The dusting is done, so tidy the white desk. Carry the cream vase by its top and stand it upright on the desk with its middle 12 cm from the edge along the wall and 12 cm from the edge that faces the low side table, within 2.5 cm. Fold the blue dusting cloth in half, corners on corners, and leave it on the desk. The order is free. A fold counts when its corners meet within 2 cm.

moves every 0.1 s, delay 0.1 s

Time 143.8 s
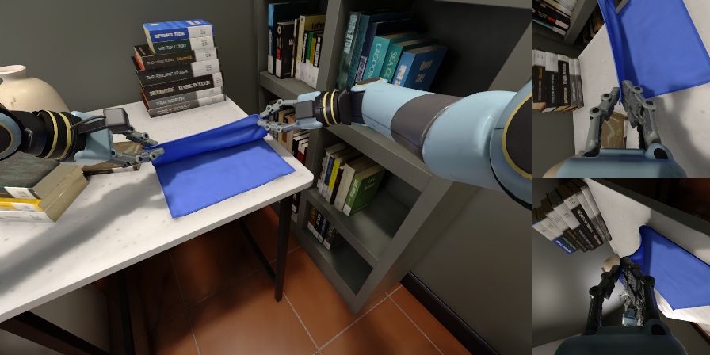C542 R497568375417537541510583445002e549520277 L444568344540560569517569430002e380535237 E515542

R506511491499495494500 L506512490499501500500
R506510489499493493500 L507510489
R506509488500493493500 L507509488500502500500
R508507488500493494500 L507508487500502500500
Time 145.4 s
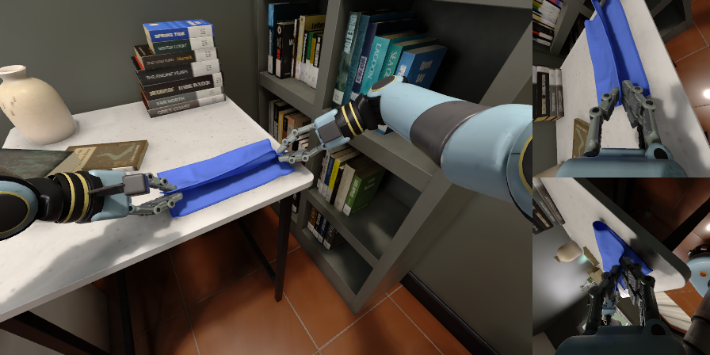C542 R507580359420559513547574451002e552522275 L455580327544561566514568428002e393543219 E515542

hold
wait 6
R501500499 L501500498
R501500498 L503500495
L504500494
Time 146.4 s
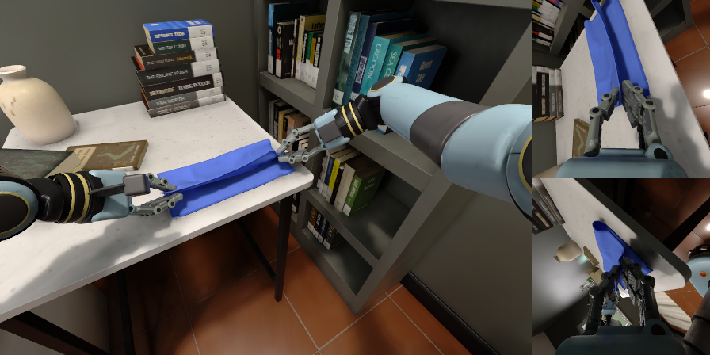C542 R507580359420559513547574451002e552522275 L455580327544561566514568428002e393543218 E515542

R501500499 L503500495
R501500499 L502500496
R500500499500500499510 L501500497500500500510
R500499499500500499506 L501499498500500500506
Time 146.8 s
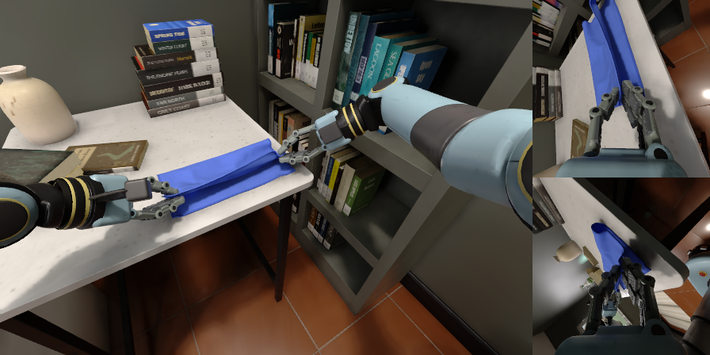C542 R508580358420559513547574451002e552524274 L456580325544561566514568428002e395544216 E515542

R500498500500500500512 L500498499500500500512
R501498499
R501497499501500500514 L500498500501500500519
L500497499
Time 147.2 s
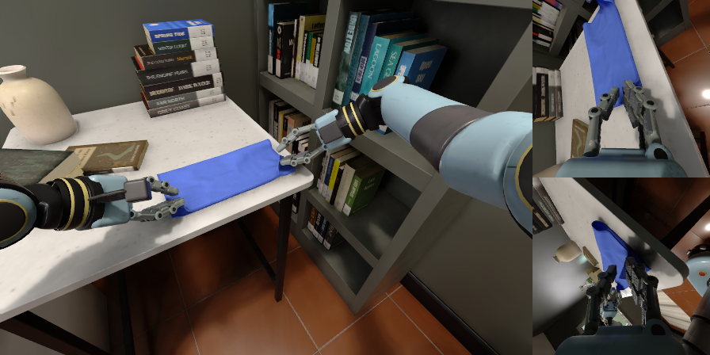C542 R508579358421560513547573451017e552524274 L456579324544561566514568428007e395544216 E515542

R500498499 L500497498
R502498498 L500499496
R505499496 L500500494
R507500494 L500499490
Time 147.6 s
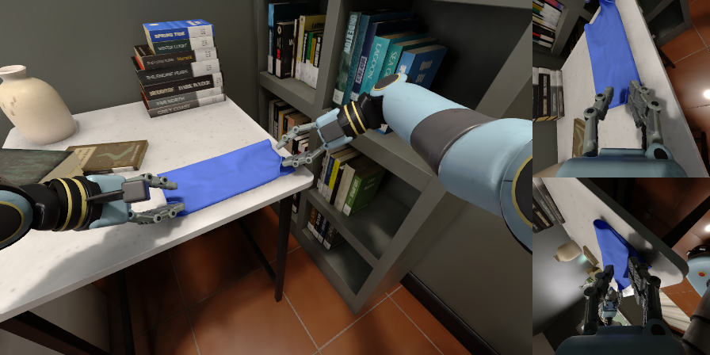C542 R508579358421560514547574452026e552526272 L456579324544560567514569429026e394543215 E515542

R508500493 L500499488
R509500493499500501500 L501499488499501500500
R509499493499499501500 L501500488
R508499493 L501499488
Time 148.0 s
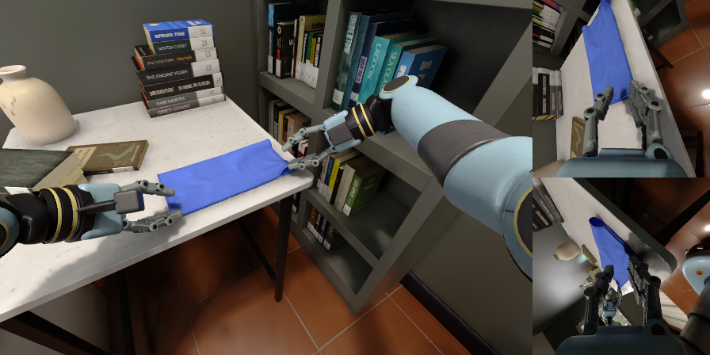C542 R512579355421559513547574451026e553530269 L456578319544561566514568428026e393541212 E515542

R508498492 L501498488500501499500
R509498492500499500500 L501498488
R509497493 L501498488500501499500
R505498496 L501498492
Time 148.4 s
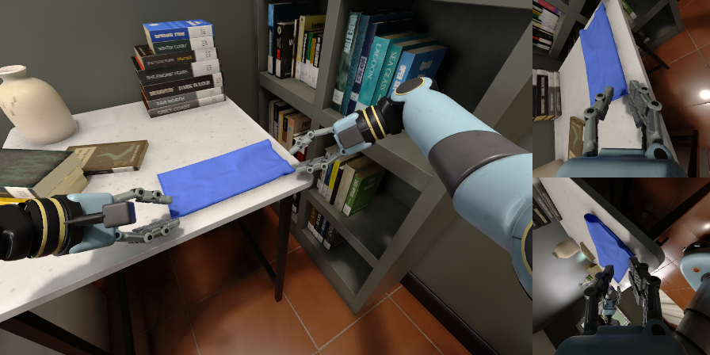C542 R518573350421559513547574451026e555527263 L459572312546561565512568428026e392533207 E515542

L500499497
hold
hold
R500499499
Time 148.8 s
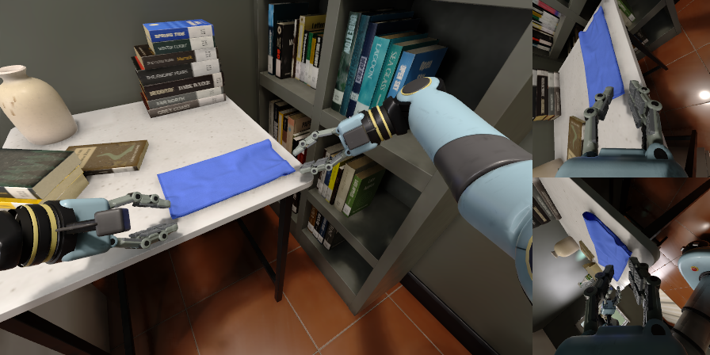C542 R517578351420559512547574452026e554534266 L457578312546560565513568428026e391538206 E515542

hold
R500498500 L500498500
R500493501e501491502 L500493500e499494501
R500486500e501483502 L500486500e500487501
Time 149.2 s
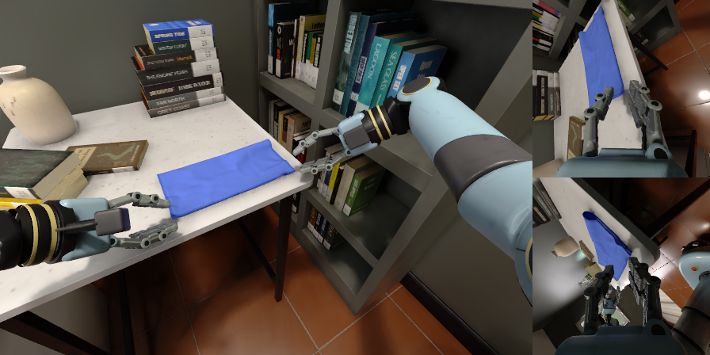C542 R517577351420559512547574452026e554534265 L457577312546560565513568428026e390538206 E515542

R500479500e501477501 L500480500e500481500
R500475499e501476500 L500476500e498479501
R500472500e500476500 L500473500e496478502
R500476500e501477500 L500475499e498479501
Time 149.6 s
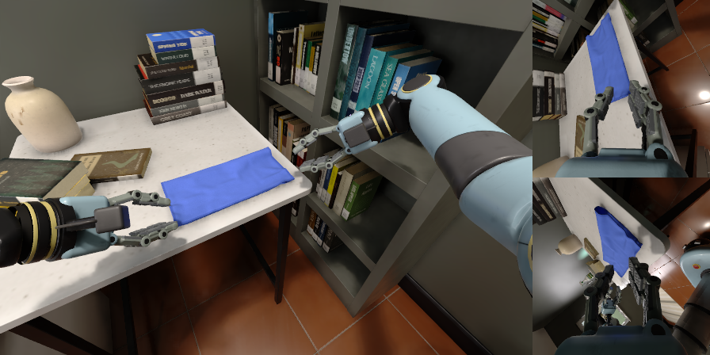C542 R519573350420559513546574451026e555529264 L459573312548560564512568427026e390534208 E515542

R500479499e501477501 L500479499e500480500
R501480499e501477501 L501480500e501481499
R500480500e501477501 L501479500e501481500
R500480500e501477501 L500480500e500481500
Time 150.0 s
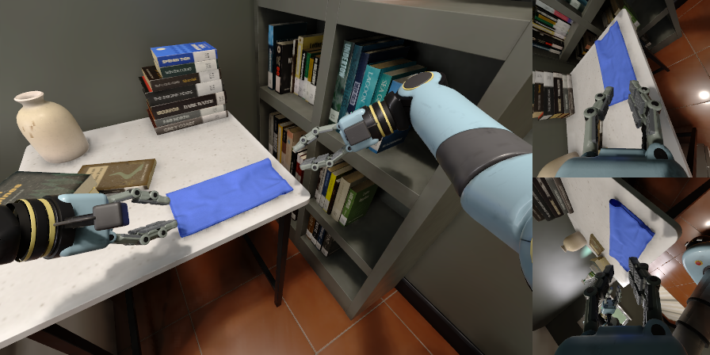C542 R520567350420559513547574451026e557523264 L460567312547560564512568427026e391529207 E515542

R500479499e501477500 L500479500e500480500
R500479499e501477500 L500479499e500479500
R500479499e501477501 L500479499e500480500
R500480500e501477501 L500481500e501480500
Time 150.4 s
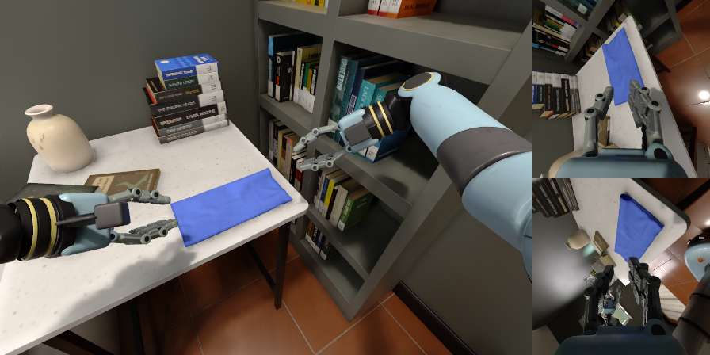C542 R522573346420559513547574451026e559529260 L462573308547560564512568427026e394536203 E515542

R500483500e501476501 L500482500e503481499
R500487499e502478502 L500487500e504484498
Re501488501 L500494499
hold
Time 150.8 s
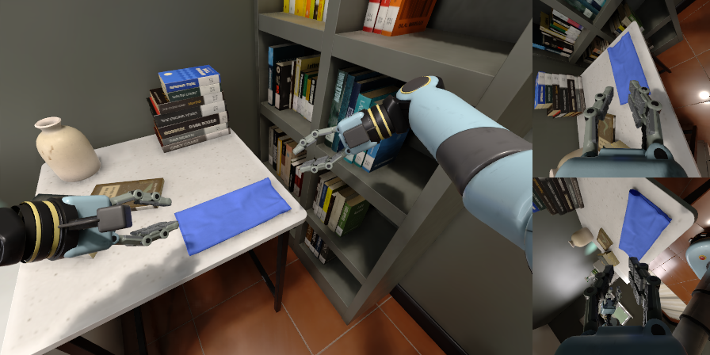C542 R520577349420559512547574451026e558530264 L460577311547560564512568427026e394539205 E515542

R500500500499500500500
hold
hold
R500499500500500500540 L500499500500500500540
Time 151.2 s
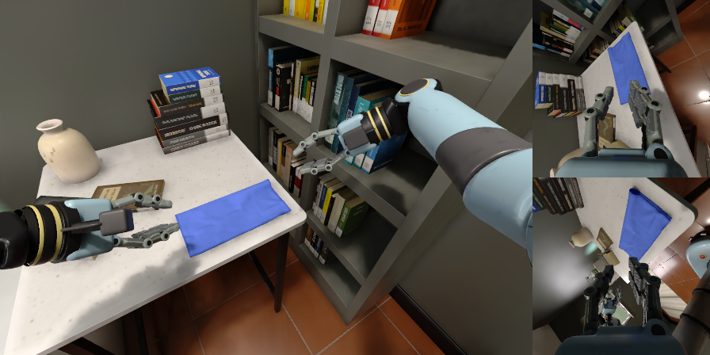C542 R520578349420559512547573451026e558530264 L460578311547560565513568428026e394540205 E515542

R500499500501500500540 L500499500500500500540
R500499500501500500540 L500499500500500500540
R500499499500500500540 L500499500500500500540
R500499499500500500540 L500499500500500500540
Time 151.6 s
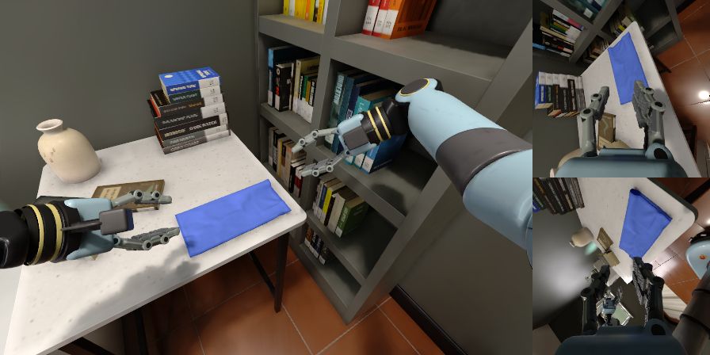C542 R520578349420559513547574451045e558531264 L460578311547560565512568427047e394540205 E515542

R500500500500500500540 L500500500500500500540
R500500500500500500531 L500500499500500500529
hold
hold
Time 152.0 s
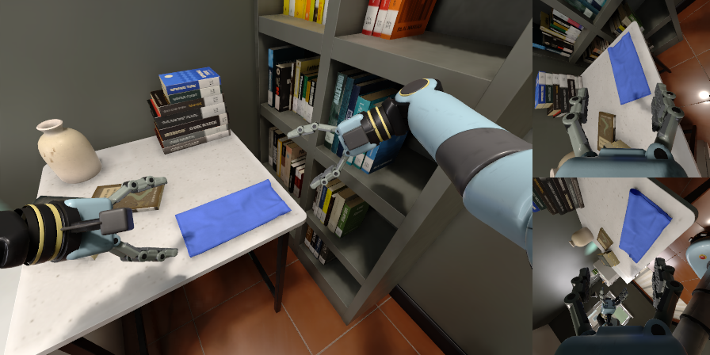C542 R520578349420559512547574451101e558531264 L460578311547561564512568427102e394540205 E515542

hold
hold
hold
hold
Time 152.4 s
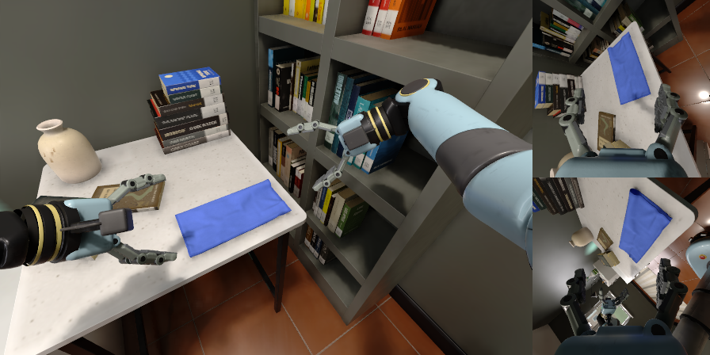C542 R520578349420559512547574451104e558531264 L460578311547560564512568427104e394540205 E515542

hold
hold
hold
hold
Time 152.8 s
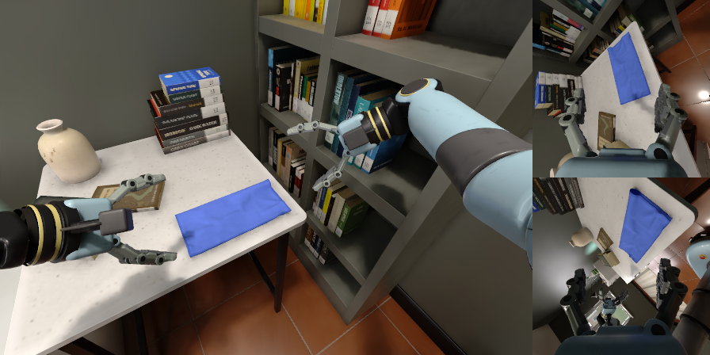C542 R520578349420559512547574451104e558531264 L460578311547560564512568427104e394540205 E515542

done
